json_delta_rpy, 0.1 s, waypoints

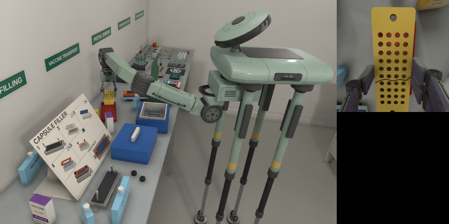R 756 -304 146, -1 1 -100, 100 9 -1, 56. Base. Camera 585 1128 820, -12 -87 -48, -99 10 6

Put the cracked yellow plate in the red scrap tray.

{"arm": {"position": {"x": 16.3, "y": -21.5, "z": -51.9}, "rotation": {"roll": -0.5, "pitch": -0.4, "yaw": 0.7}, "grip": 0.40}, "base": {"forward": 0.4, "left": -0.6, "turn_left": 0.0}}
